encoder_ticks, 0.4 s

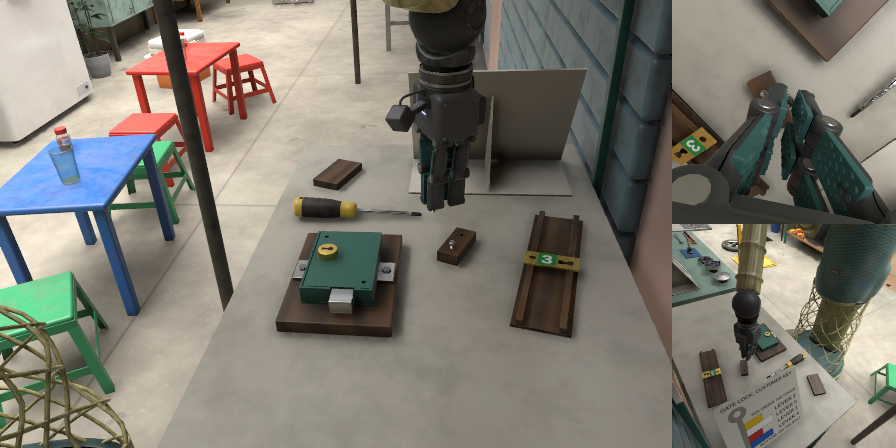R joints 125 2 26 87 -31 -47 26, 820 -19 895, 0 0 -100, -19 98 0, 8. Torso joints 612. Camera 638 -699 1276, 4 85 -52, 99 -10 -8
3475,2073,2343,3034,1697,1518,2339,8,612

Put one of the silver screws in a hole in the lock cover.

3465,2144,2425,3100,1553,1495,1980,0,612
